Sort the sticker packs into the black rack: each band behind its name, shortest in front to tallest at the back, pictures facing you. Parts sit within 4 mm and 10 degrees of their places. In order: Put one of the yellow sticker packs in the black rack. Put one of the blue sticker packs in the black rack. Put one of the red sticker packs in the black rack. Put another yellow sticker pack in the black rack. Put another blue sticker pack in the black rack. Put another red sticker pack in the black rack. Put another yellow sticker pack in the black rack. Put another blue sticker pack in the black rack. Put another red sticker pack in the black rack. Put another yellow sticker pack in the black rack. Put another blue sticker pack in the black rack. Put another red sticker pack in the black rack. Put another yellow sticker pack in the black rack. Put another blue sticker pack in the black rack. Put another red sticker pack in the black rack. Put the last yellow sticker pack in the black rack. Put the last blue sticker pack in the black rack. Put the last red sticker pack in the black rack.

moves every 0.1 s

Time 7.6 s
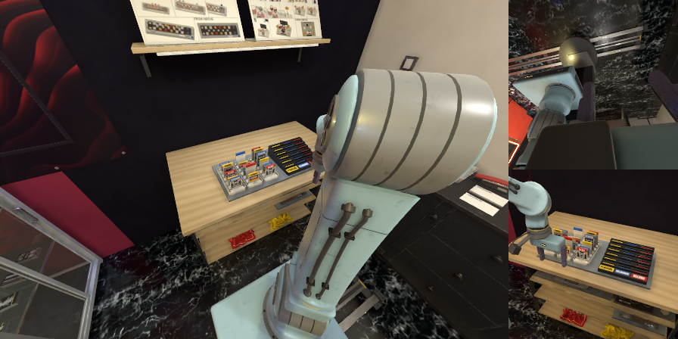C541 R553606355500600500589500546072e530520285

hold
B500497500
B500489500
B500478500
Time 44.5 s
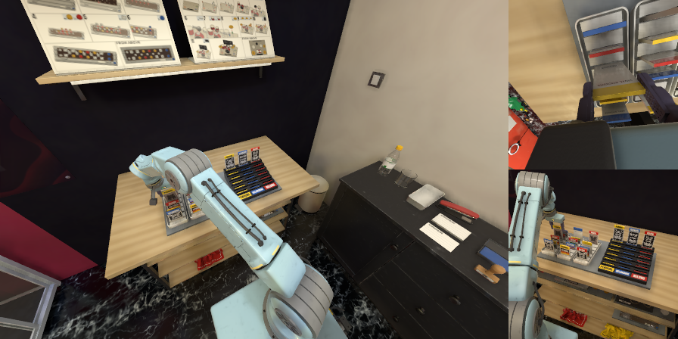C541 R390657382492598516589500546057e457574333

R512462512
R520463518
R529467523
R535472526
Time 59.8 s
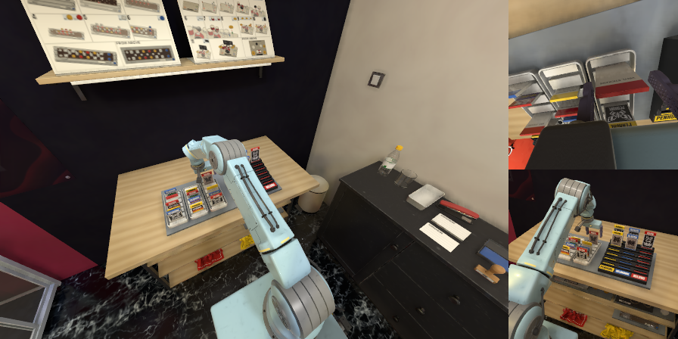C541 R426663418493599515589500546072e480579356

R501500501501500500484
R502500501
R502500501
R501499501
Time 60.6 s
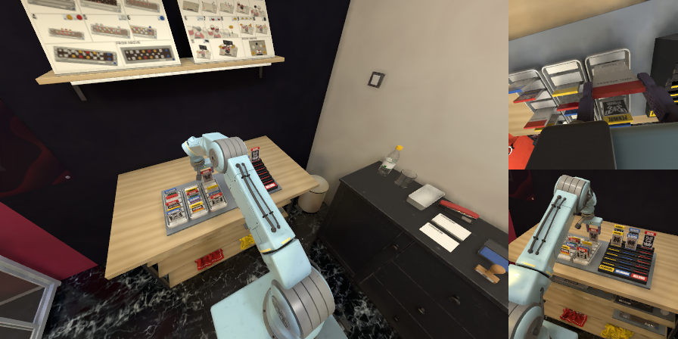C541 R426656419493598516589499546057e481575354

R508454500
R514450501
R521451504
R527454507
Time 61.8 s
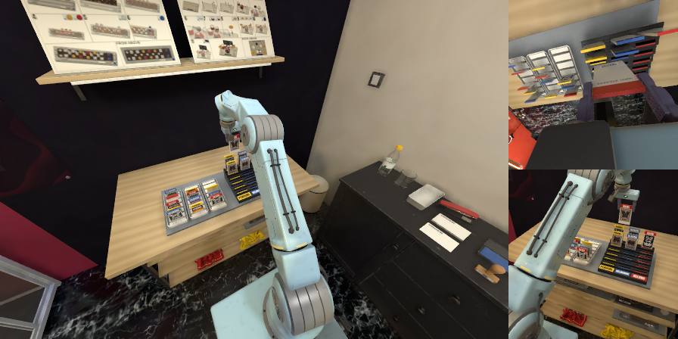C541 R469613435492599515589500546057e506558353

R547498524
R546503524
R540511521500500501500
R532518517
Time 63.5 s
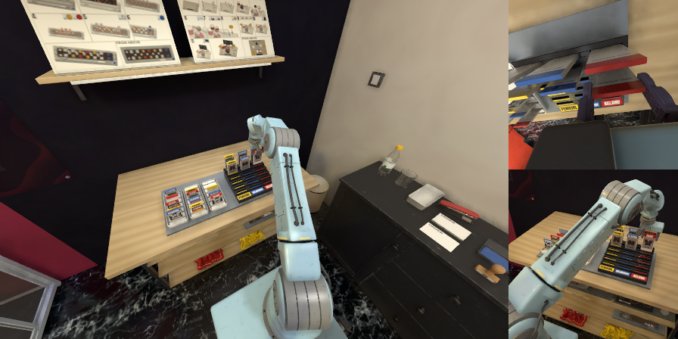C541 R497645450491598515589501546057e522574366

hold
R500501500
R499504499
R499509499
R500512500
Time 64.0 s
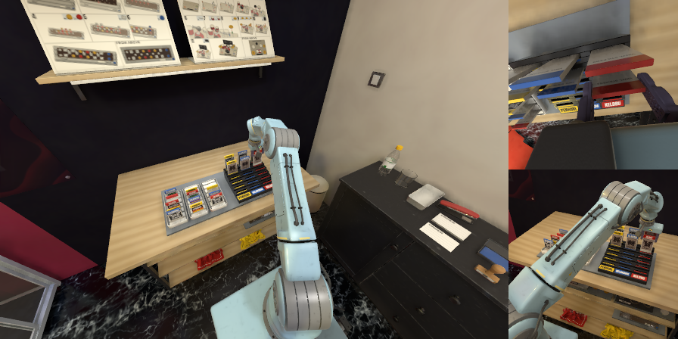C541 R497648450491598515589501546057e522574366

R500511500
R500508500
R500505500
hold
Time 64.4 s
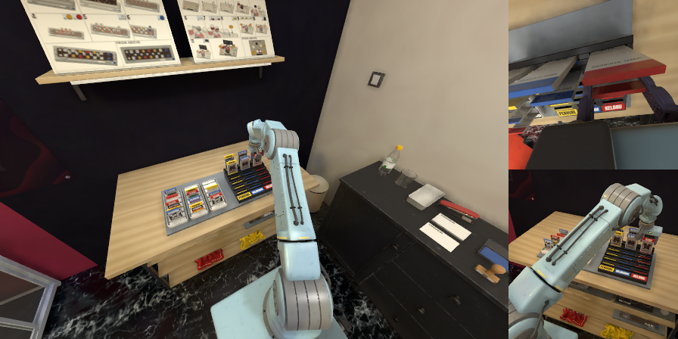C541 R497651450491598515589501546057e522576367

hold
hold
R499500499500500500515
R498500499
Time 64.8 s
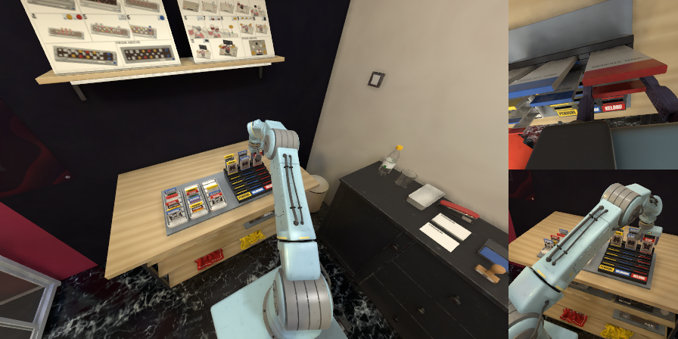C541 R497651450491598515589501546061e522576367

R498499499
R498497499
R498492499
R499485499
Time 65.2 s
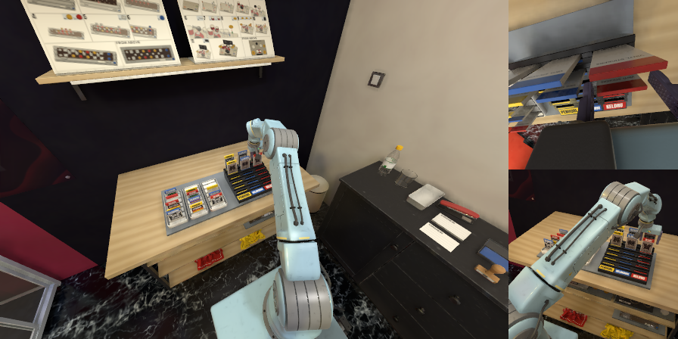C541 R496649449491598515589501546072e521575366

R498472499500502500500
R495461497500507500500
R487456494500518500500
R479457490500530499500
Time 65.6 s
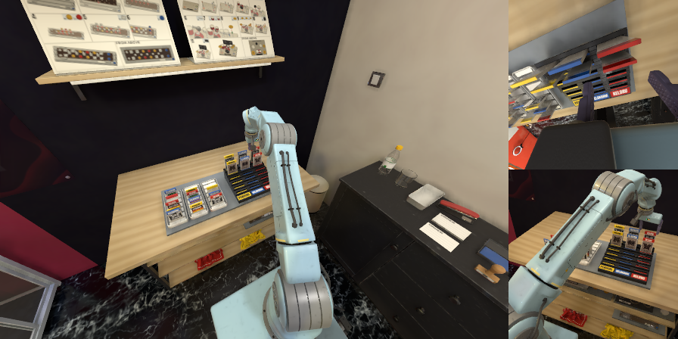C541 R492632447494598517596501528072e518568362

R474463488500539499500
R474472487500543500500
R475482486500545500500
R475488484500544500500
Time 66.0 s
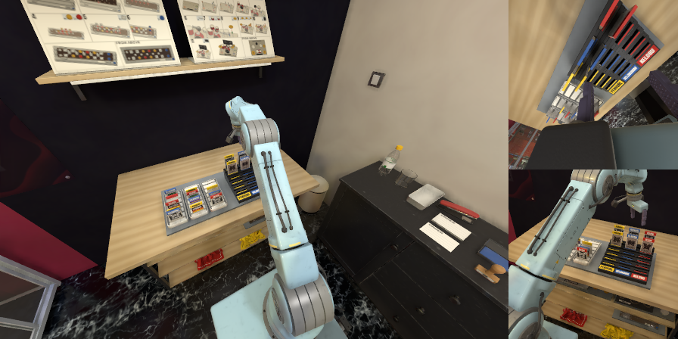C541 R481621441506598517593500464072e504562356

R475494482500544500500
R476498481500545500500
R477504479499545500500e477505494
R478509478499545500500e479505494
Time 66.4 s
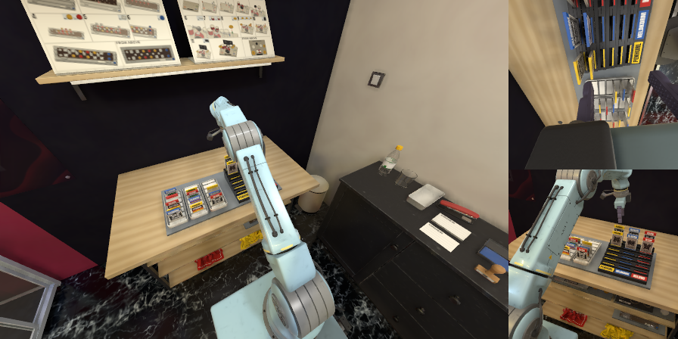C541 R470621432515598509549500413072e492563352

R481513477500545500500e480504493
R482516476500545500500
R483519474500545500500
R484521474500544500500
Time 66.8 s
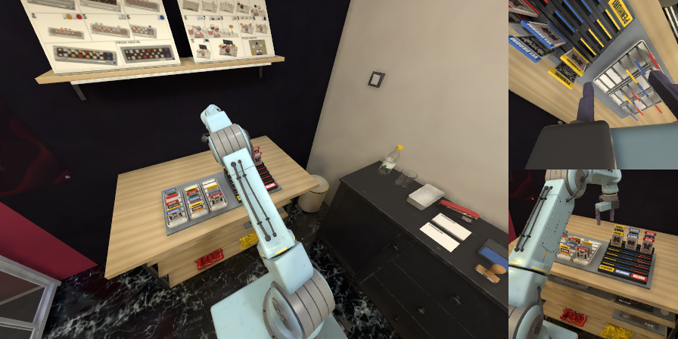C541 R464627423518598499492500400072e484564348

R485525473500545500500
R486528473500545500500
R486533473500544500500
R485539472500542500500
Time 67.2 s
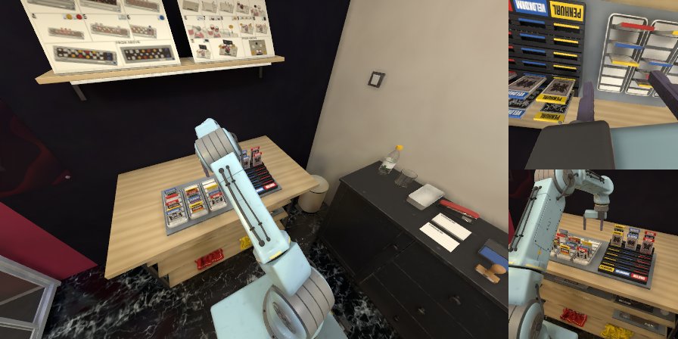C541 R457640411513598488431501427072e476565344

R486545477500531500500
R490545485500519501500
R495540493500509501500
R499532498
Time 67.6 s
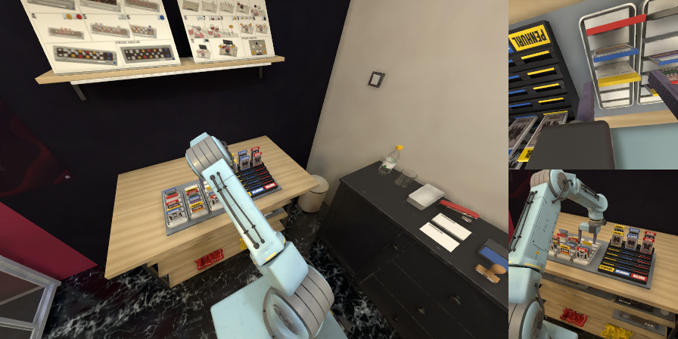C541 R453660403508598484411500454072e469570343

R499521499
R498513499
R497506499
hold
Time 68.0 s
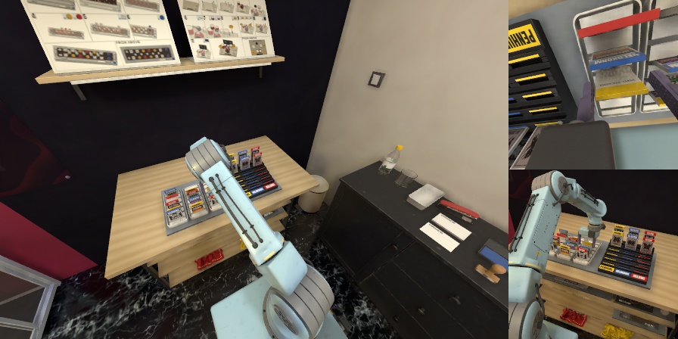C541 R452665403508598484411500454072e468574344

hold
hold
hold
R499500499500500500484
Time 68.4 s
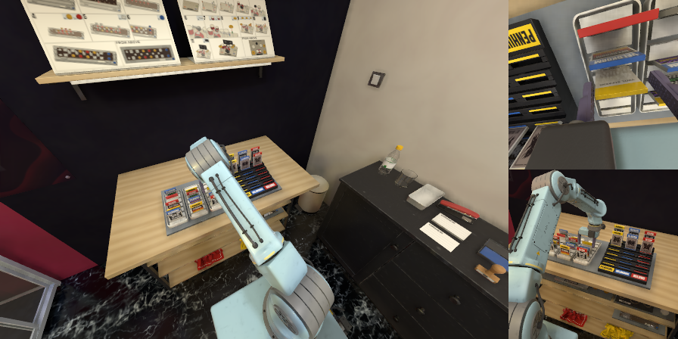C541 R452665403508598484411500454072e468574344

R498500499
hold
R499499500
R500494500500500500497
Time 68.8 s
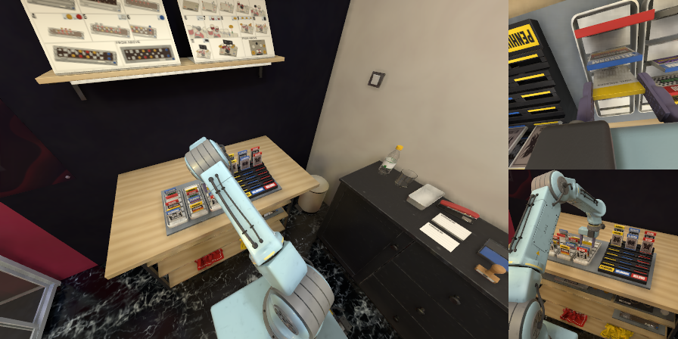C541 R451665403508598484411500454058e467574343

R500486500500499500500
R499475503500494500500
R498468507500487500500
R497469514500475500500
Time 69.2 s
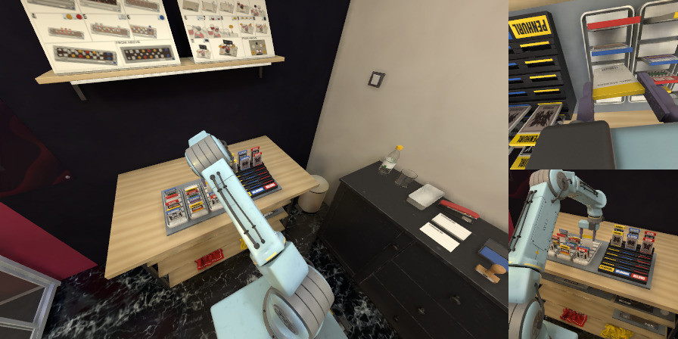C541 R451655404510598485416500445057e469570342

R497474519500464500500
R497480520500458499500
R498483518500457499500
R501485516500457500500e511496507
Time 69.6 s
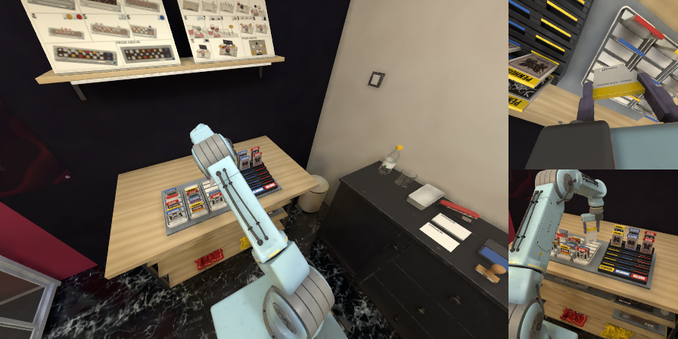C541 R450645413517598495470500405057e473570345

R503487513500458500500e513492504
R505487510500458500500
R506488508500457500500
R508490506500457500500
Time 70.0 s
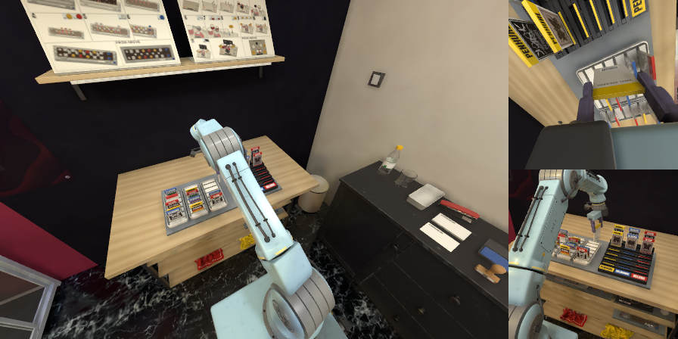C541 R451640417517598505526500403057e478565346

R509491504500457500500
R509493503500457500500
R511496503500457500500
R512499504500457500500
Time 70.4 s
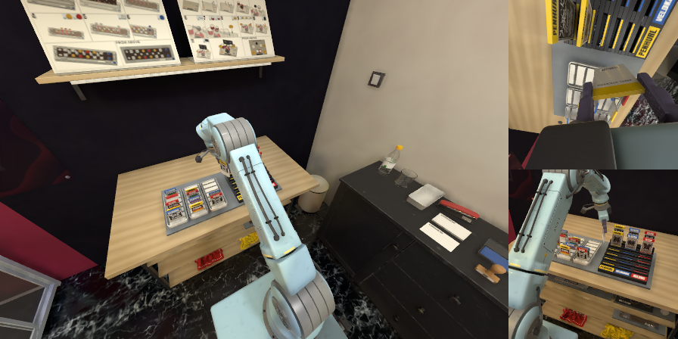C541 R456637419509598515584501446057e487558345

R512502504500457500500
R511505504500457500500
R510509505500457500500
R510513507500458500500
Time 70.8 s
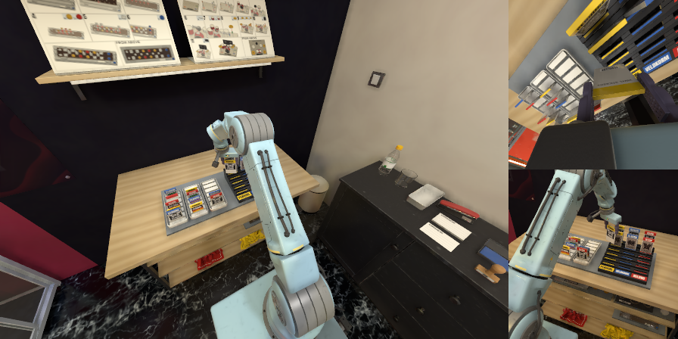C541 R461640421498598518600501508057e498555348

R510518508500460500500
R508521508500471500500
R505522507500483500500e513514516
R502518504500492500500
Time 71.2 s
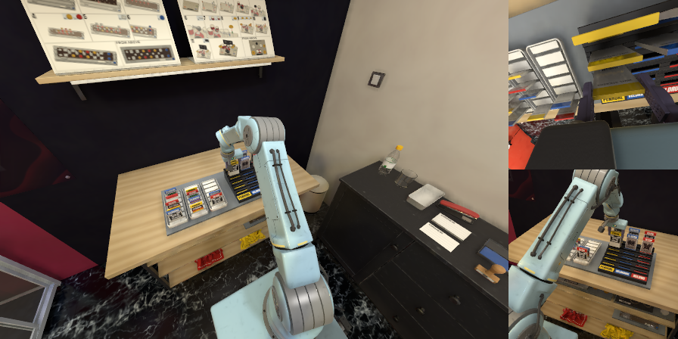C541 R464649425491598516589501545057e507560355

R501511501500498500500
R500505499
hold
hold
hold
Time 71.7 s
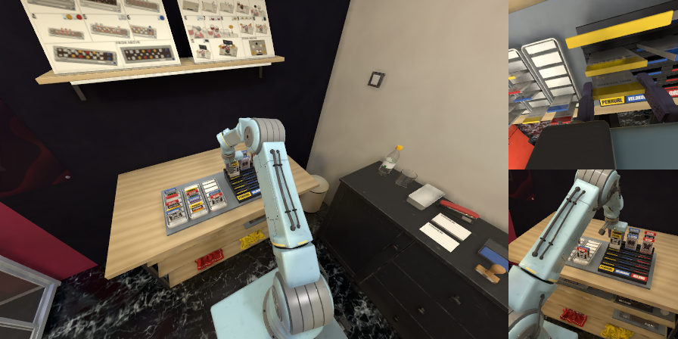C541 R464651425491598516589501546057e507562356

hold
R500501501
R500503501
R500508500
R500511500
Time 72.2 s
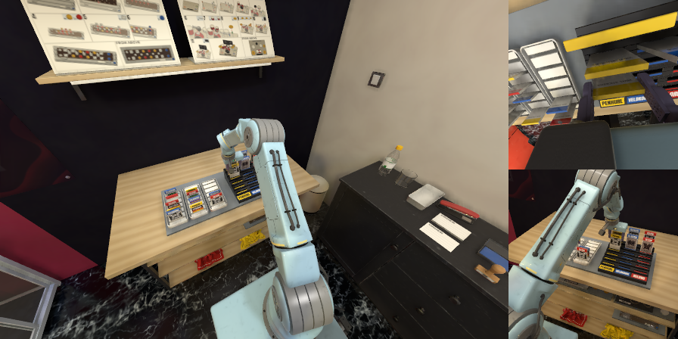C541 R464652425491598516589501546057e507562357

R500511500
R500509500
R500505500
hold
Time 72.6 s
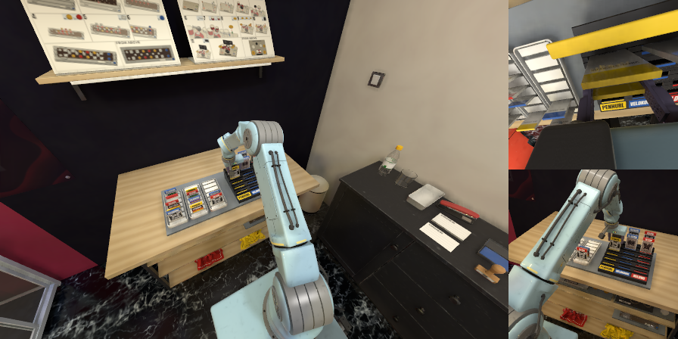C541 R464656425491598516589501546057e506564358

hold
R499500499500499500515
R498500499
R497499499
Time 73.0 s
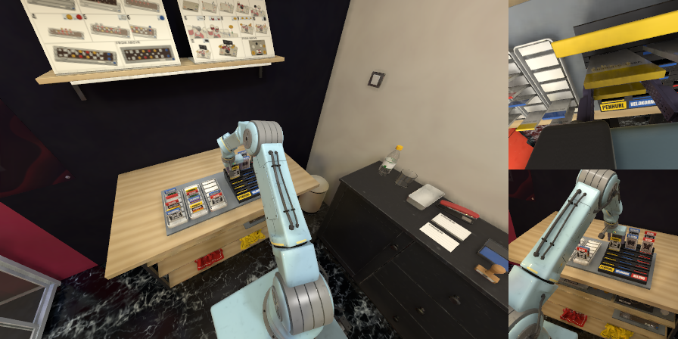C541 R464656425491598516589501546064e506564358

R498497499
R499492499
R499486499
R498478498
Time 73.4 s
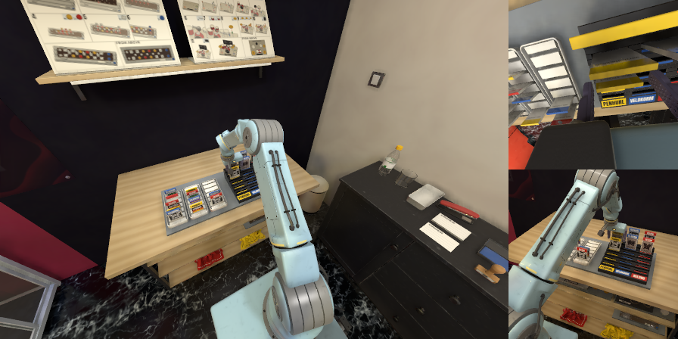C541 R463653424491598516589501546072e506562356

R495472495
R488472487
R480474478
R472479470
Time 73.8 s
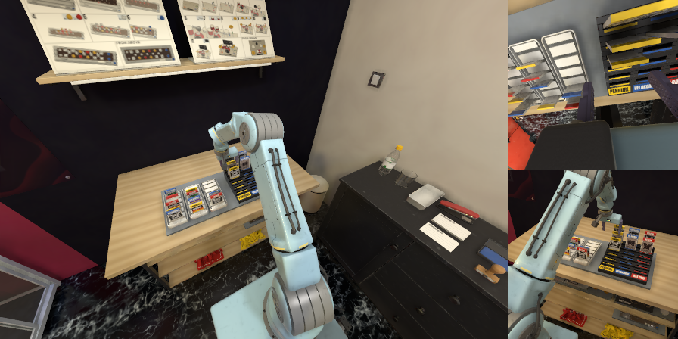C541 R456640417491598516589501546072e504555350

R466484464
R463490462
R462494462499500499500
R461498462
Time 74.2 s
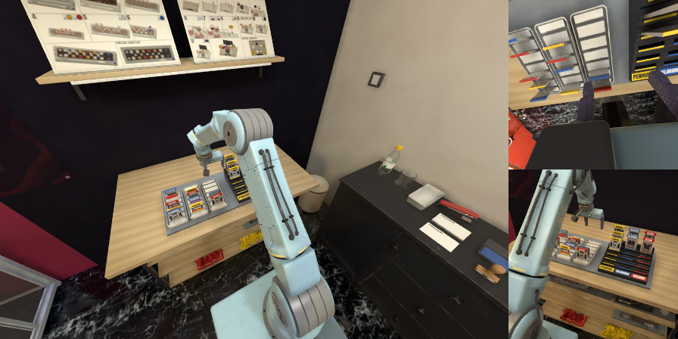C541 R440636400492599515589500546072e496549341

R460501461
R461502462
R461504463e478501486
R461507463e478503488
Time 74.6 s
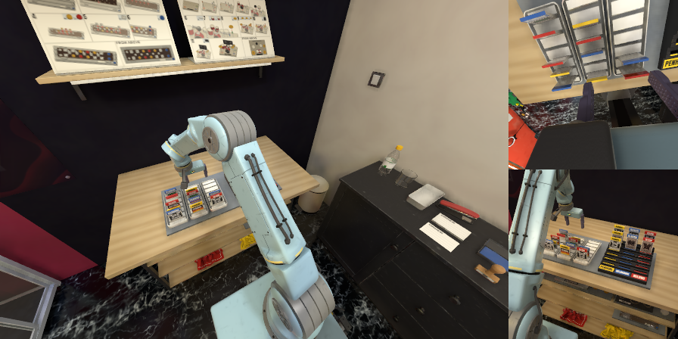C541 R423637383492599515589500546072e486548333

R461510462e475505487
R462513463500500499500e473507486
R463516464e472510487
R467521467
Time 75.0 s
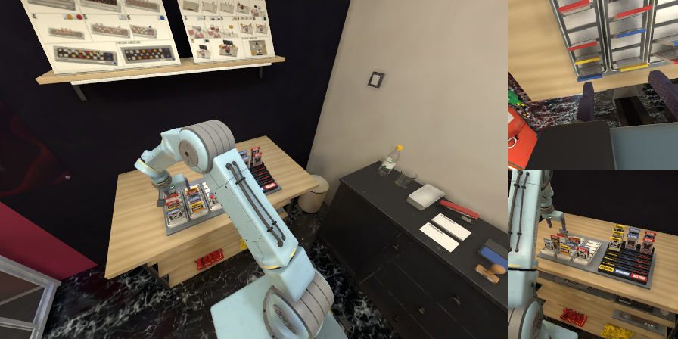C541 R406644367493599515589499546072e474551328

R472526470
R482530480
R489533488
R495533495
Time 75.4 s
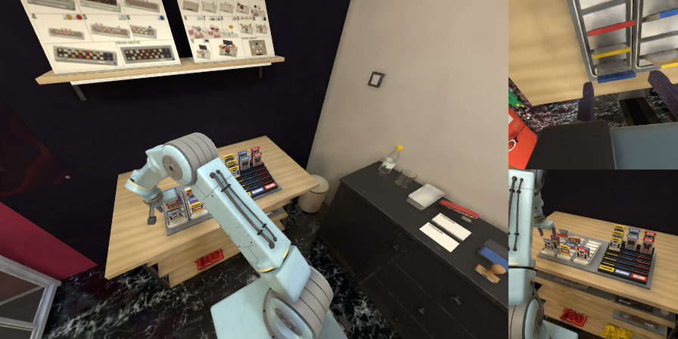C541 R399657359493599515589499546072e464558325

R499529498
R502521501
R503513502
hold
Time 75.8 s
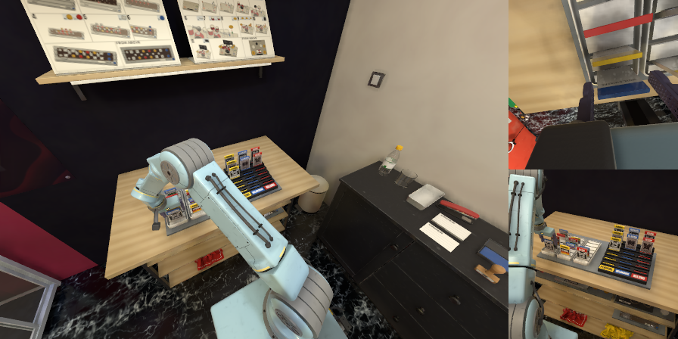C541 R400665359493599515589499546072e461562327

hold
R500500500
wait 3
R502500501500500500484
R504500502
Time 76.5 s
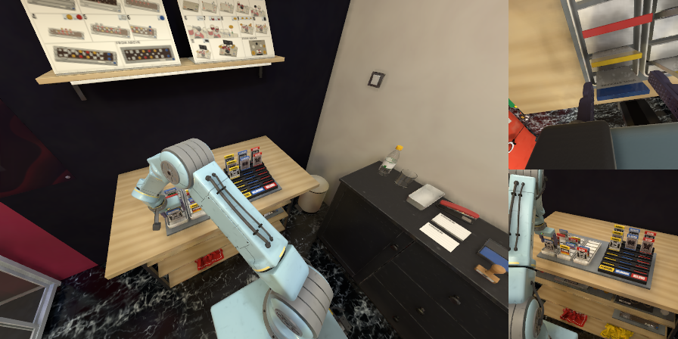C541 R400666359493599515589499546072e462563327

hold
R501499500
R500494500500500500497
R500486500
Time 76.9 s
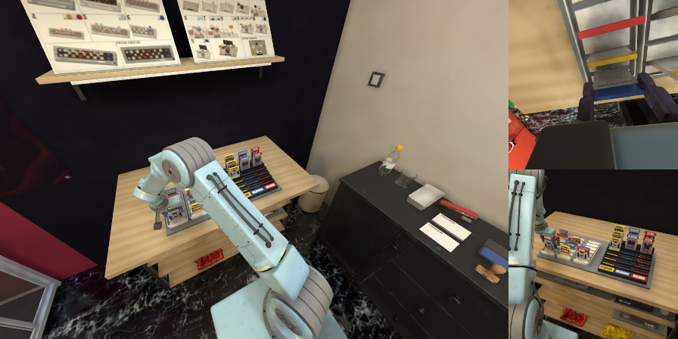C541 R401664360493599515589500546058e462562327

R501474502
R503464505
R510459511
R518457517
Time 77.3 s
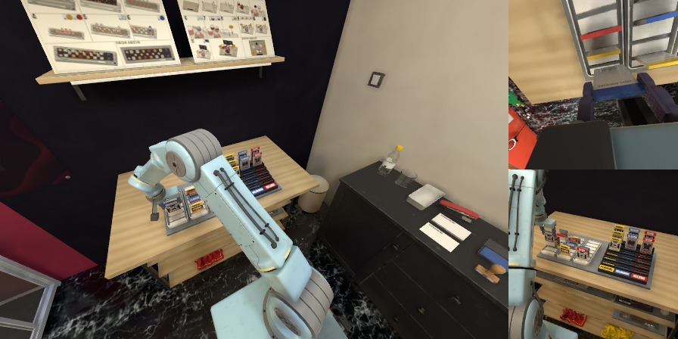C541 R402653361493599515589500546058e468554326

R526462522
R532468526
R537476528
R539481528e531487509
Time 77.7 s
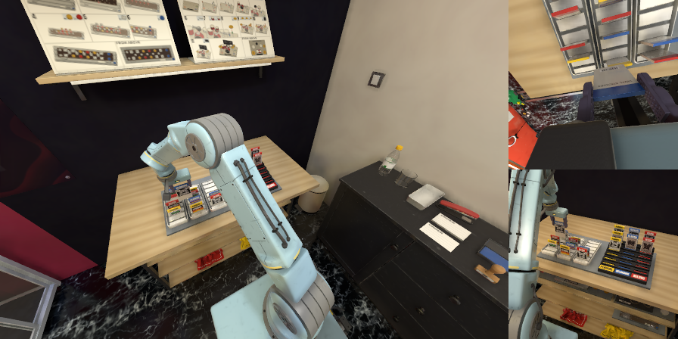C541 R416636373493599515589499546058e481546327

R541486528
R543489529
R542491528
R542493529
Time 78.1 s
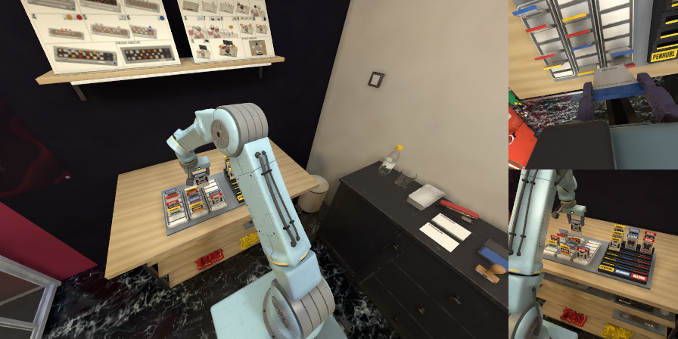C541 R435631386493599515589500546058e493542331

R543494530
R543495530500500501500
R542496530
R541496532
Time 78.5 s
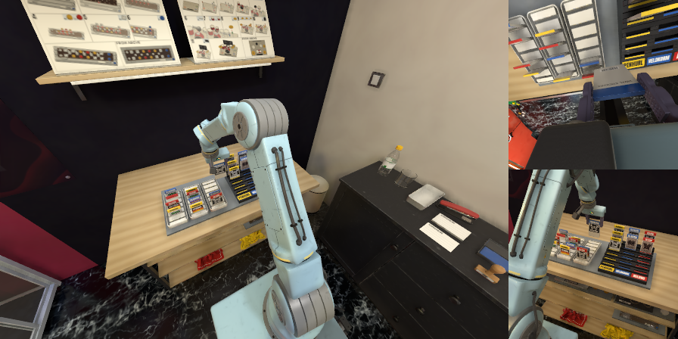C541 R453628399492599515589500546058e504541335

R540496533
R540496535
R537496536
R535497538
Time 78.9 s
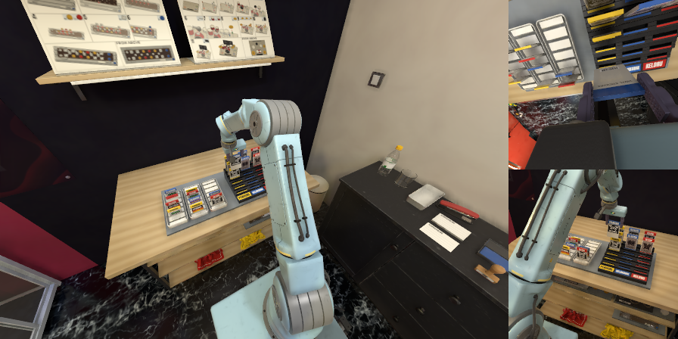C541 R469627413492599515589500546058e512545342

R529501536501500500500
R523507534
R515515528e508522522
R508523522
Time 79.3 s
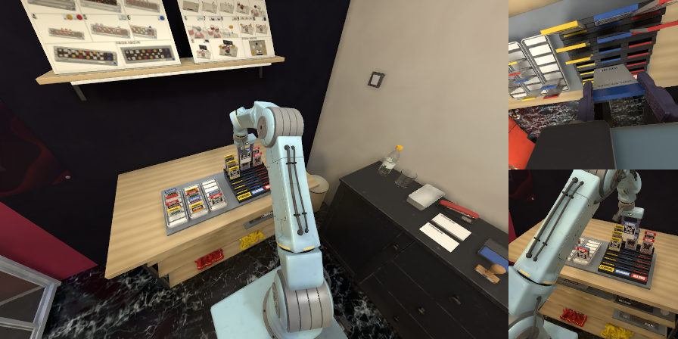C541 R481629429492598515589500546058e517553351

R504532515
R501538510
R500536505
R500529502
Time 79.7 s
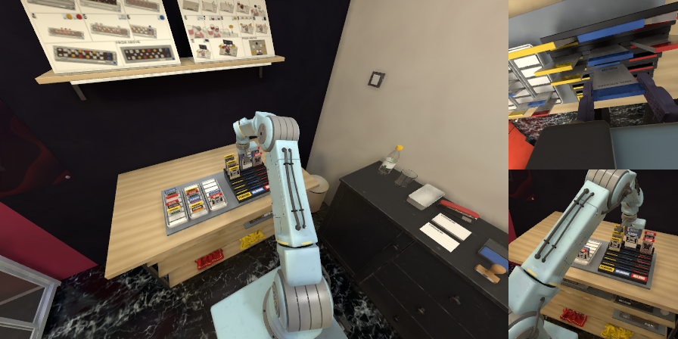C541 R482644434492598515589500546058e517561358

R500519500
R500512499
R500505499
R500501500
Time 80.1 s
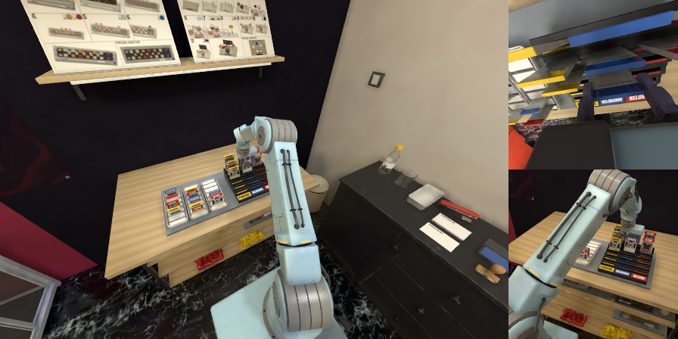C541 R482650434492598515589500546058e516564359

hold
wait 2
R500501500
R500504501
R500509501
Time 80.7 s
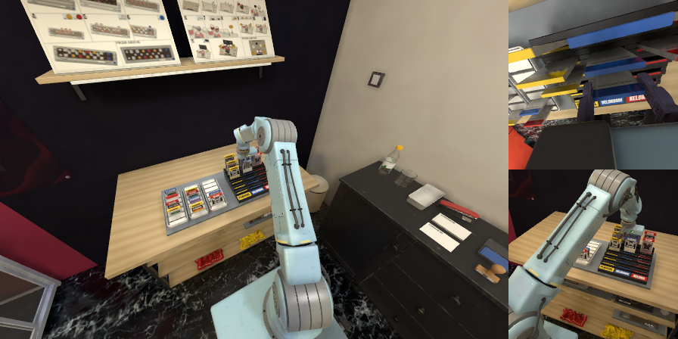C541 R482651434492598516589500546058e516564360

R500512500
R500512500
R500509500
R500504500
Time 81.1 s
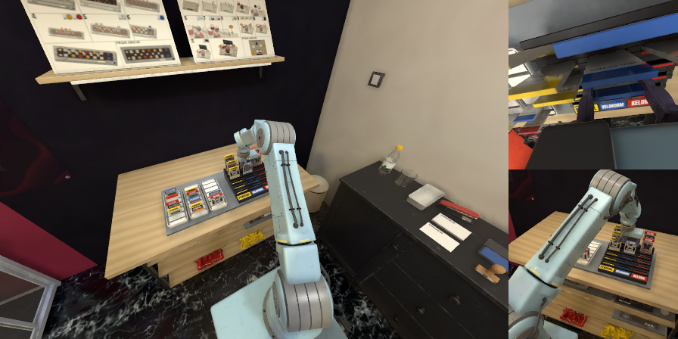C541 R482656434492598516589500546058e516566361

R500501500
hold
hold
R499500499500500500515
R498500499
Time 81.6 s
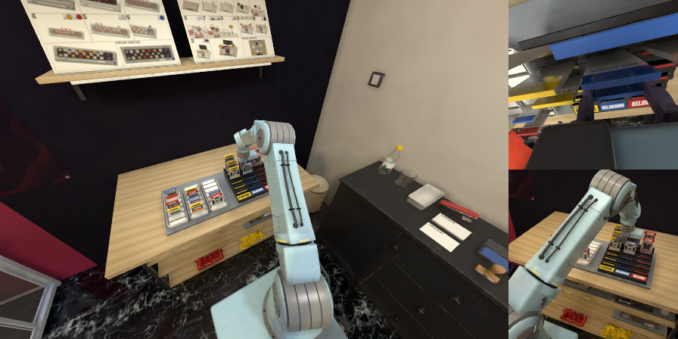C541 R482656434492598516589500546059e516567361

R498499499
R498497499
R499492499
R499487499
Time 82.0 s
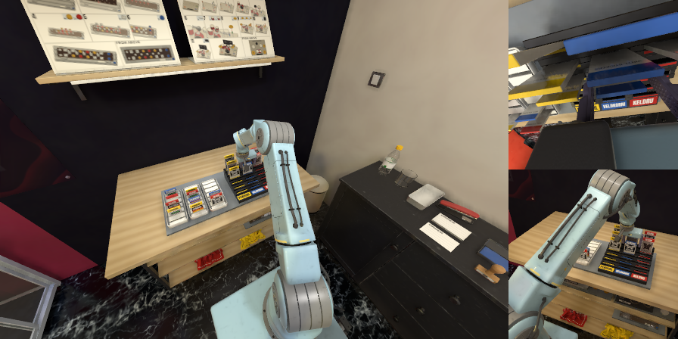C541 R481655434492598516589500546072e516566360

R499479498
R497474495
R492472486
R486474476
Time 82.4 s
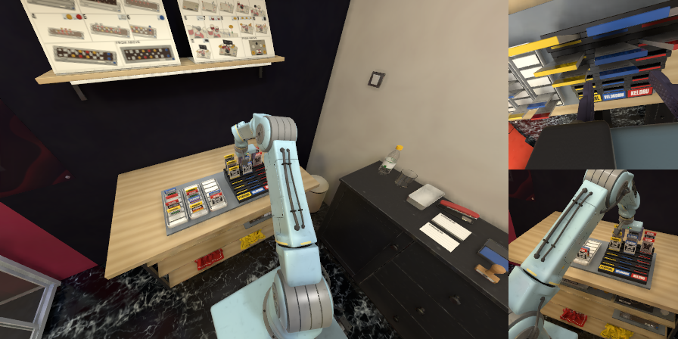C541 R479644431492598516589500546072e515559356

R478478466
R473483461
R470489459
R468494458
